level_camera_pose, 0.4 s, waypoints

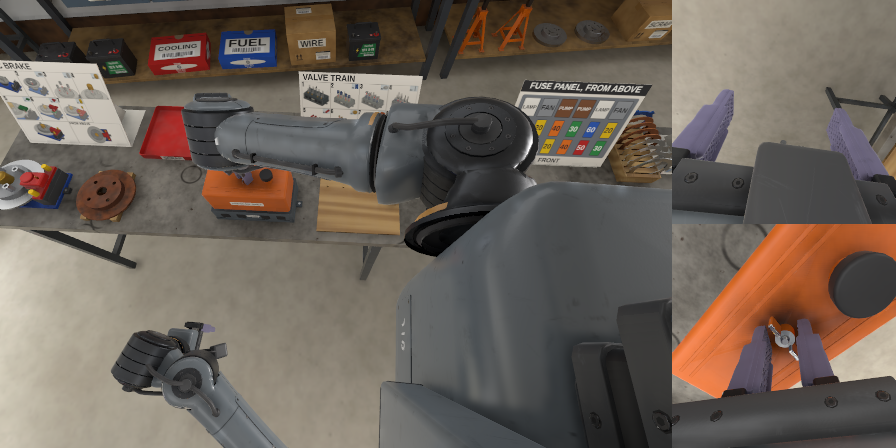R -291 808 489, -1 100 0, 80 1 -60, 27. L -301 717 -23, 0 100 0, 9 0 100, 94. Base. Head -85 68. Camera 994, 0 93 38, 100 0 0
R427702372499600500580501440027 L425679244500600500509500600094 B500500500 E500500

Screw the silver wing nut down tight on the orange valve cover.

R427702372499600500580501439054
